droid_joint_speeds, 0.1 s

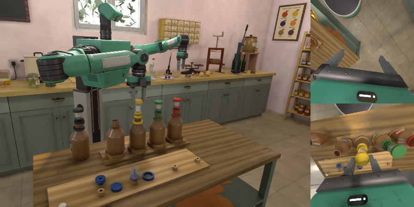R joints 88 64 -81 125 -87 96 -85, 460 -285 291, 0 0 -100, 56 83 0, 44. L joints 118 74 -102 118 104 -100 45, 462 384 381, 0 0 -100, 0 100 0, 110. Torso joints 666. Base. Camera 929 -1141 578, -38 87 -30, 91 41 4

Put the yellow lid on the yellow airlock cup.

[-0.08, 0.02, -0.03, 0.00, -0.09, -0.06, -0.03, 0.69, 0.00, 0.00, 0.00, 0.00, 0.00, 0.00, 0.00, 0.00, 0.000, 0.000, 0.000, 0.00]
